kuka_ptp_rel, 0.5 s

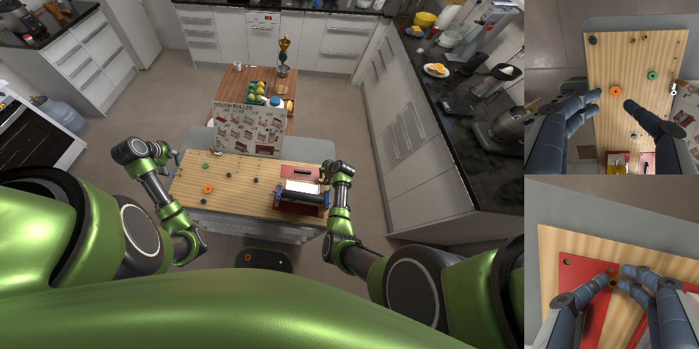R joints 9 9 77 21 -52 145, 582 -269 935, 0 0 -100, -95 -30 0, 13, tips 0 -12 146, 12 22 146, -12 14 148. L joints 40 3 124 29 -97 144, 426 440 1162, 0 0 -100, 99 -13 0, 32, tips 0 25 146, 12 -24 146, -12 -25 147. Torso joints 839. Base. Head 8 62. Camera 97 9 1825, 46 6 -88, 13 -99 0

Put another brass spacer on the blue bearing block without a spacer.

R: PTP_REL {A1 1.90, A2 -3.61, A3 19.17, A4 4.50, A5 -19.61, A6 -6.98}
R: GRIP(0.0)
L: PTP_REL {A1 0.03, A2 -0.03, A3 0.05, A4 0.02, A5 -0.02, A6 -0.01}
L: GRIP(32.6)
